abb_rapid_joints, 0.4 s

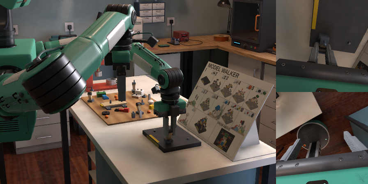R joints 133 65 -100 125 -59 103 -110, 397 -299 1110, 0 0 -100, -14 -99 0, 110. L joints 99 5 -108 77 103 -76 -10, 617 -64 867, 0 1 -100, 98 18 1, 17. Torso joints 545. Base. Camera 215 -1369 1425, 20 94 -28, 98 -21 -1
T_ROB_R: MoveAbsJ [132.8,65.4,-100.5,125.2,-59.0,102.7,-110.1], vmax, fine, tool0;
T_ROB_R: g_MoveTo 110.0;
T_ROB_L: MoveAbsJ [99.2,5.0,-107.7,77.2,102.6,-76.0,-10.3], vmax, fine, tool0;
T_ROB_L: g_MoveTo 16.8;
Set_torso [544.9];
Set_base [0.0,0.0,0.0];

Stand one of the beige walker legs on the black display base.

T_ROB_L: MoveAbsJ [98.5,5.0,-107.9,77.0,102.0,-75.5,-10.4], vmax, fine, tool0;
T_ROB_L: g_MoveTo 0.0;
